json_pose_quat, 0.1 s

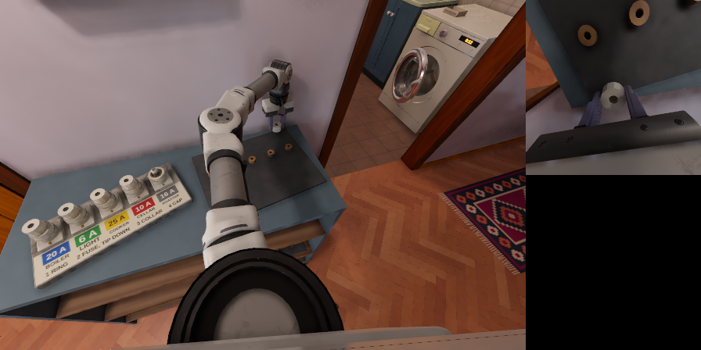R 914 -102 852, 0 0 -100, -26 97 0, 39. Base. Camera 244 -5 1423, 60 -4 -80, -6 -100 0
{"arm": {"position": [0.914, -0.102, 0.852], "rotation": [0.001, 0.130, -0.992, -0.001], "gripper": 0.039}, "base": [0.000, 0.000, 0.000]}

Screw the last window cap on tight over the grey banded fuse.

{"arm": {"position": [0.900, -0.099, 0.879], "rotation": [0.005, 0.156, -0.988, -0.002], "gripper": 0.030}}
